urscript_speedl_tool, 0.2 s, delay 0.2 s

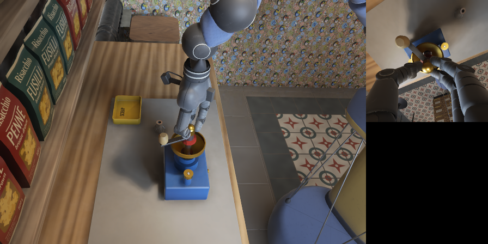R 59 602 558, 0 100 0, 45 0 89, 15, tips 0 -20 176, 15 15 177, -15 18 177. Camera 843, 5 72 69, 100 -7 0

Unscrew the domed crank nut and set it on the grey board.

speedl(in_tool([-0.004, -0.003, 0.000, 0.00, -0.02, -1.91]), a=5)
rq_move(255)
set_thumb([0.000, 0.000, 0.000])
set_index([0.000, 0.000, 0.000])
set_middle([0.000, 0.000, 0.000])
